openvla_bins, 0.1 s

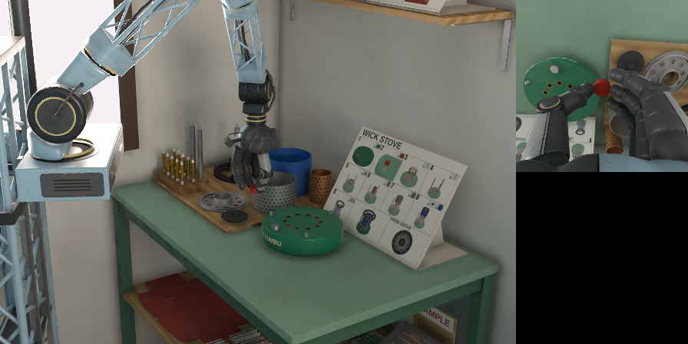R -9 30 2144, -1 94 34, -54 -29 79, 27, tips 0 -26 176, 30 20 177, 0 24 179, -30 20 177. Base. Camera 1717, 1 -94 -34

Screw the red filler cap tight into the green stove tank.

133 132 118 128 106 120 20 128 129 128 128 127 128 128 128 128 128 128 128 128 128 128
